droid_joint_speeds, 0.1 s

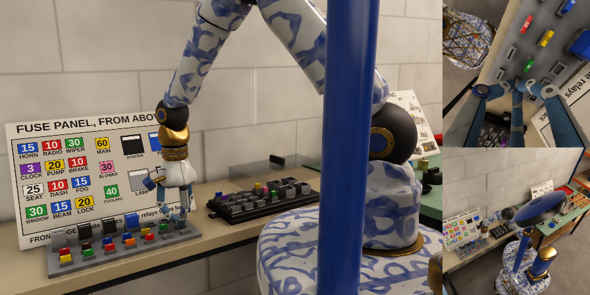R joints -47 31 -5 115 4 34 28, 364 283 34, 0 -1 -100, 98 20 0, 2, tips 0 -10 146, 7 6 144, -5 6 144. Torso joints 524. Base. Camera -384 394 376, 94 -27 -22, -29 -96 -3

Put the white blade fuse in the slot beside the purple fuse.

[0.02, -0.21, -0.02, 0.00, -0.03, 0.22, -0.01, 1.00, 0.000, 0.000, 0.000, 0.000, 0.000, 0.000, -0.009, -0.006, 0.005, 0.000, 0.000, 0.000, 0.00]
